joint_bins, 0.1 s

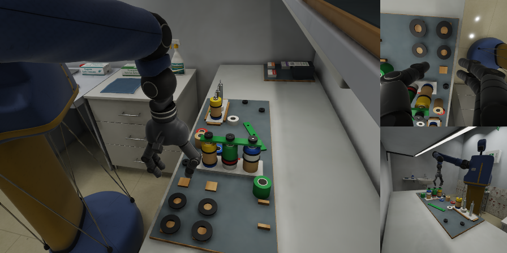R joints 130 66 -139 129 -72 4 -9, 549 -439 152, 0 0 -100, -91 41 1, 64, tips 0 -44 176, 15 42 178, -15 42 178. Torso joints 704. Camera 560 -896 600, 9 82 -56, 98 -16 -8

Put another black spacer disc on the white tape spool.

120 128 127 126 133 122 126 107 128 128 128 128 128 128 128 128 128 128
